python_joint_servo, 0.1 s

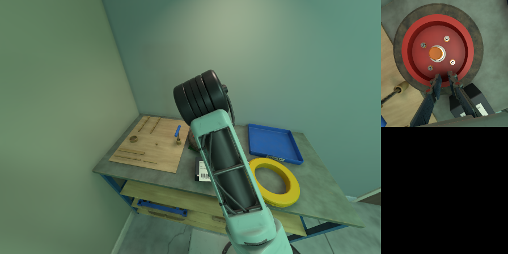R joints -45 44 -38 93 31 50 8, 565 168 1002, 7 -1 -100, -20 -98 0, 22. Torso joints 447. Base. Camera 13 150 1592, 74 14 -66, 19 -98 0
arm.servo_j([-0.780, 0.762, -0.659, 1.618, 0.538, 0.876, 0.135])
arm.gripper.move(0.022)
torso.move(0.447)
base.move(0.000, 0.000, 0.000)

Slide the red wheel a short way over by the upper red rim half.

arm.servo_j([-0.820, 0.721, -0.650, 1.696, 0.528, 0.901, 0.149])
base.move(-0.001, 0.000, 0.001)
